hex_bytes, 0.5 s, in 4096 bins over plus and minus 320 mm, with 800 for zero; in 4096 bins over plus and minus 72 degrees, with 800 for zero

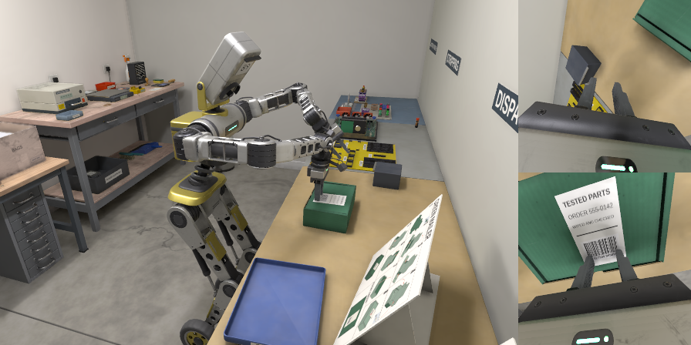R 213 633 1168, 0 100 0, -36 0 -93, 40. L 342 548 1373, 64 76 -1, -76 64 1, 30. Base. Camera 1538, -1 42 91, 100 2 0

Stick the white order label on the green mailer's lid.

8228706B3800800800A37800800800800800800B97800800800
